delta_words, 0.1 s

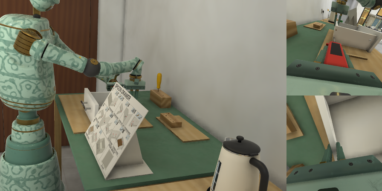R -20 547 1736, -3 100 -2, -94 -3 -33, 14. L -122 582 2018, 33 13 -93, -94 -2 -34, 42. Base. Camera 644, 2 28 96, 100 -7 0

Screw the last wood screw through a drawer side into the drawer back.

R left 4 down 3 away 11 tipaway 1 close 13 L right 5 down 1 near 16 tipright 1 close 10 B500500500
